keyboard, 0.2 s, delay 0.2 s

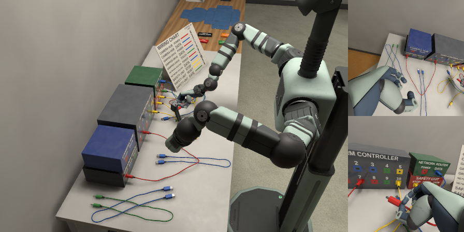R 22 964 1207, -43 78 -45, -74 -1 68, 0, tips 15 26 91, 16 40 91, 5 37 53, -9 35 47. L 12 716 732, 29 53 80, 70 -69 20, 15, tips 14 -20 90, 14 -58 92, 5 -36 62, -8 -34 55. Base. Camera 1867, -1 65 76, 100 1 0

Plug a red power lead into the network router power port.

R> a3 r4 w18 e9 x1
